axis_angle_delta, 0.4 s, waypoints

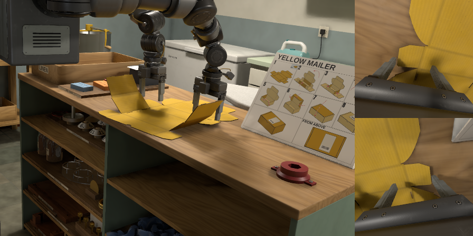R 643 -113 42, -1 5 -100, 21 -98 -5, 90. L 585 155 42, 1 -5 -100, 21 -98 5, 90. Base. Camera -338 -1216 454, 59 76 -29, 80 -59 8

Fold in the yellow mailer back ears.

right position: 0.0 0.3 -2.1; rotation: 0.96 0.26 -0.12 0.3
left position: 0.1 -0.3 -2.2; rotation: -1.00 -0.01 0.04 0.3
base: 0.0 0.0 0.0
